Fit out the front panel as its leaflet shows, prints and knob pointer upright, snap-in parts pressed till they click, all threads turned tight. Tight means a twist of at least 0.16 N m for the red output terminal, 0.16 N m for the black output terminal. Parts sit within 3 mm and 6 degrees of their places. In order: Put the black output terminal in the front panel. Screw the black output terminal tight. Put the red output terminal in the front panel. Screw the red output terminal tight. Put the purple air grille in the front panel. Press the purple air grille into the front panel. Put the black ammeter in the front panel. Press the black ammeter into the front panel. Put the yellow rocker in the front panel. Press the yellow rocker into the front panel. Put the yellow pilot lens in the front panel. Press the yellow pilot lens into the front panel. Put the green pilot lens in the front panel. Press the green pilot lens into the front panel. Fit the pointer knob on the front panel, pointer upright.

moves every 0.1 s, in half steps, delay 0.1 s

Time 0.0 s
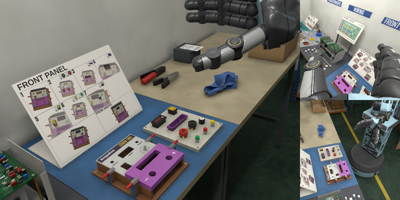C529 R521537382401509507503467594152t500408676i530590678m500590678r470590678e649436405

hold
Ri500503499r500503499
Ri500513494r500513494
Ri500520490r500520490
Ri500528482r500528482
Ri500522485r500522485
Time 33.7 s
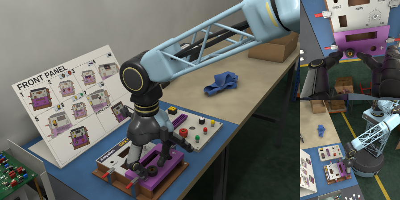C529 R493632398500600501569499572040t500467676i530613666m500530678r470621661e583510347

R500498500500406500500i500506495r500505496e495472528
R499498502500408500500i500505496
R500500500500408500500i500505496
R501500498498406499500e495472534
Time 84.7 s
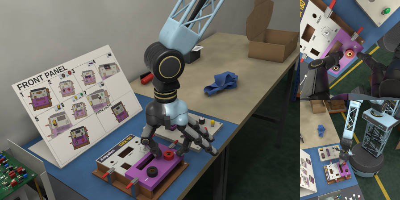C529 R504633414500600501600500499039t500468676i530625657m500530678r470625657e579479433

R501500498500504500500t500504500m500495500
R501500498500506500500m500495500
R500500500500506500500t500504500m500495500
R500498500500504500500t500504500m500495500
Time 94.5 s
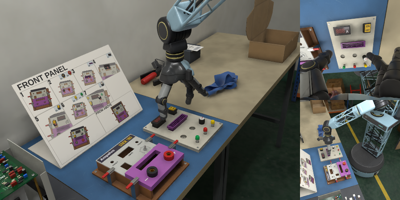C529 R516630471500600500570500571108t500433676i530625657m500564679r470622659e570495392

R501532504502490501500
R500516500
hold
hold
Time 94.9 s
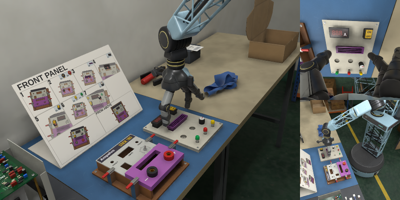C529 R516637473500600501563499578112t500431676i530625657m500567679r470622659e567498395

hold
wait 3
R499508502
R501518502
R501528502498500501500
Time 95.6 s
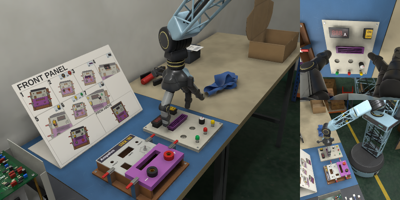C529 R516637473500600501563499578112t500431676i530625657m500567679r470622659e567499395

R501530502
R501526502
R501520498500500500500
R501510498
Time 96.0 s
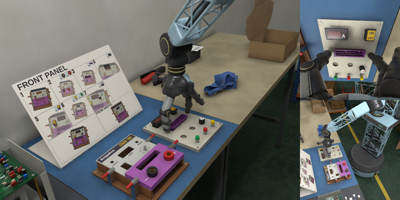C529 R516643474500600500563500578112t500431676i530625657m500567679r470622659e565501398

R500504500
hold
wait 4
Rt500508500m500498499r500502498
Rt500510500m500496499
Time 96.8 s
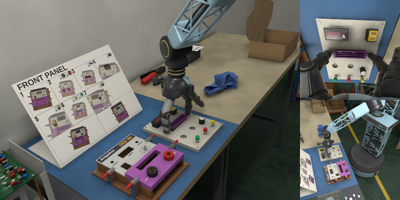C529 R516645473500600500563500578111t500432676i530625657m500566678r470622659e565502398

Rt500508500
Rt500502500m500495500r500503497
Rt500495500m500494500
Rm500494500
Rt500499500m500497500
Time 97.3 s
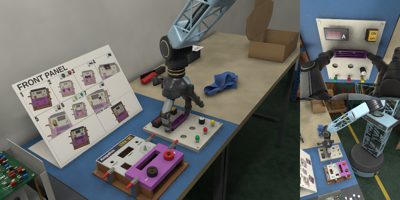C529 R516645473500600500563500578101t500436676i530625657m500560678r470621660e565502398

Rt500506501i500496504m500491501r500501499
Rt500512501i500493506m500484500r500497502
Rt500513501i500493506m500482500r500493505
R500494500t500515500i500492506m500480499r500493505
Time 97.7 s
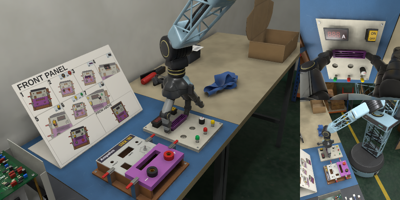C529 R516645473499600500563500578097t500436676i530621661m500557678r470617664e565502398

R500484500i500492506r500496503
R500468500i500492506r500499501e509486488
R501452498i500492505
R492438481i500492505r500501499
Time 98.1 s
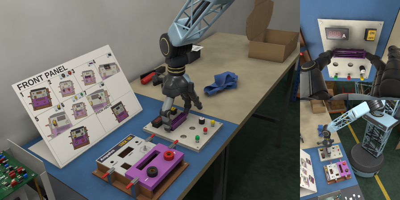C529 R516640474499600500563500578096t500437676i530612667m500557678r470608670e567499396

R482430458i500492505
R469442430i500492505
R460466409i500493504r500497502e521494435
R456488398i500496502r500495503e516510432
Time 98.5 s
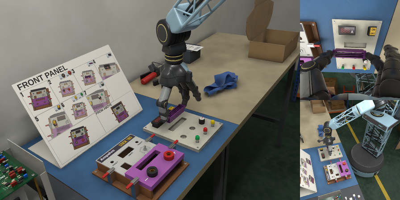C529 R512628463499600500563500578096t500437676i530602673m500557678r470608670e572493387

R456498393e513514433
R454498393i500498501r500498501e514514440
R454500393r500498501e513516441
R454500393e514518446
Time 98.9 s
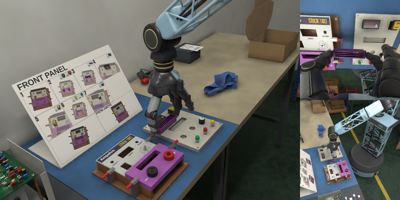C529 R503627443500600501563500578096t500437676i530599675m500557678r470603673e575497374

R456500393e514520448
R458502400i500499500r500498501
R462504409
R470506432
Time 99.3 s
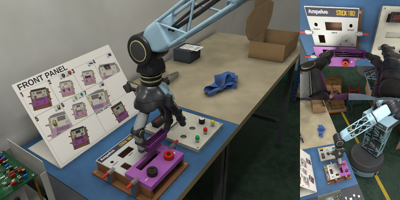C529 R494628422500600501563500578096t500438676i530597676m500557678r470602674e577501364

R483508456i500498501r500498501
R492510477
R496506491
R499502498
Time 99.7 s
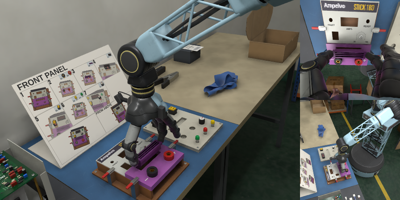C529 R490629413500600501563500578096t500437676i530595676m500557678r470600674e577503362

R500500500
R500500500
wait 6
R501504502
R501508502500502500500
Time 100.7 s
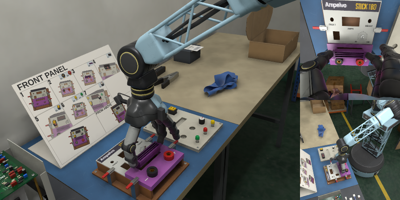C529 R490629413499600500563500578096t500437676i530595677m500557678r470600674e577503362

R499510502
R499510502
R499510502
R501510502
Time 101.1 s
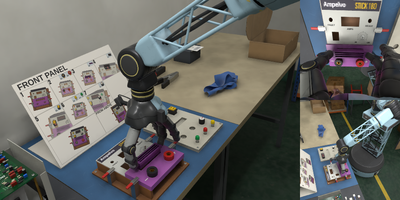C529 R490631413499600500563500577096t500437676i530595677m500557678r470600674e577504362

R500508500
R500506500
R500504500
hold
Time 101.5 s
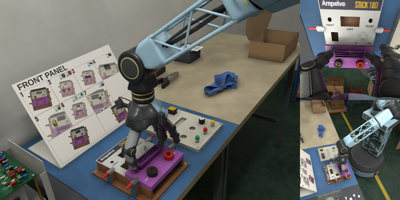C529 R490633413499600500563500577096t500437676i530595677m500557678r470600674e576505362

hold
hold
R500498500t500507501m500490500
Rt500499500m500499500
Rm500501500
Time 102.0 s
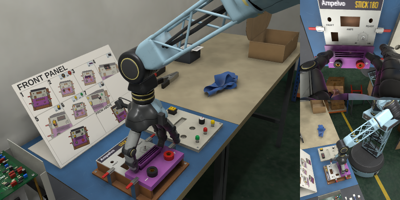C529 R490633413499600500563500577097t500437676i530595677m500557678r470600674e576505362

hold
Rt500499500m500501500
R502498501m500501500
R502496501t500496501m500504500
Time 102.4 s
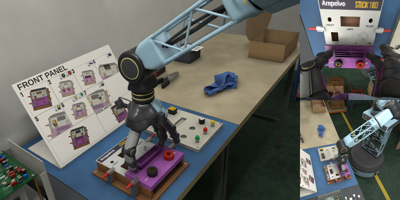C529 R490633413499600500563500577101t500435676i530595677m500559678r470600674e576505362

R500492500t500496501
R500490500t500495501i500505497m500504500r500504497
R500488500t500494500i500517491m500506500r500514491e504500493
R499490502t500494500i500523486m500508500r500519487e502502492
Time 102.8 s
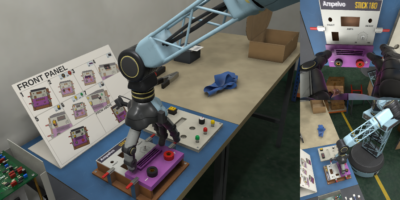C529 R490631413499600500563500577111t500430677i530600674m500564678r470604672e577504362

Rt500495499i500521486r500516489e501502496
R500500500i500514489r500512491
Ri500508493r500508494
Rt500500499i500505496
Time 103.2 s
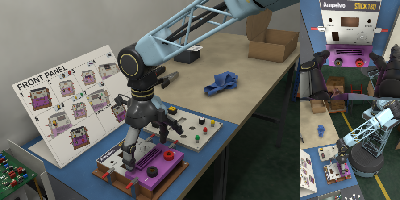C529 R490631414499600500563500577121t500425676i530621660m500570678r470620661e577504361

Rt500502500r500503498
Rt500501500i500502498m500498500
R499498498t500504500m500494500
Rt500507500m500491500
Rt500510500m500489500
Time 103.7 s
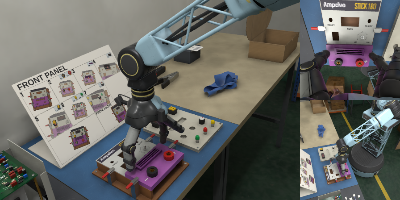C529 R490630413499600500563500577117t500427676i530624657m500567678r470623658e577504361

Rt500511500m500489500
Rm500489500
Rt500507500m500489500
Rt500506500m500488500
